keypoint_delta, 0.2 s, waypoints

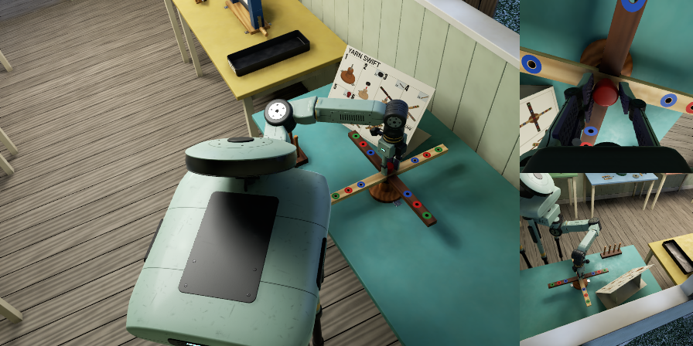R 287 1187 1000, 0 100 1, -77 0 -64, 35. Base. Camera 1317, -10 75 65, 99 14 0

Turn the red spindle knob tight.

R500500500503500474497500526 B500500500
